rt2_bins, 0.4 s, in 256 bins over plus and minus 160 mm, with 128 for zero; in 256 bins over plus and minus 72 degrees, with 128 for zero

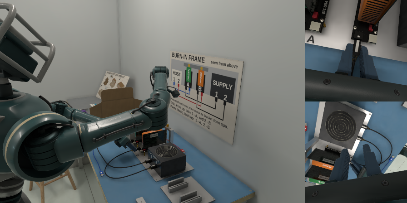R 566 -163 289, -1 -1 -100, -97 -26 1, 26. L 574 38 48, 59 -22 -78, -35 -94 0, 14. Base. Camera -122 -772 669, 69 66 -31, 69 -72 0

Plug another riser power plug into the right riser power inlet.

0 128 128 128 128 128 128 195 137 125 128 128 128 128 255 128 128 128
